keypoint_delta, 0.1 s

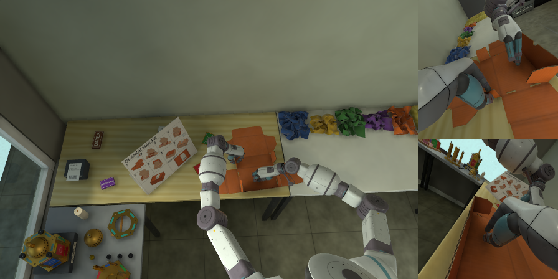R 273 1743 655, -32 95 0, -95 -32 3, 0, tips 21 44 153, 25 69 155, 8 55 93. L 144 1710 766, 3 99 -12, -96 0 -28, 0, tips 22 -44 152, 24 -72 154, 9 -54 92. Base. Camera 2578, -1 88 47, 100 1 0

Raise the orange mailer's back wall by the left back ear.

R494516492499500500490496500t500505500i501496500m500500500 L500501501498500497498501496t501496499i501505499m500500498 B500500500
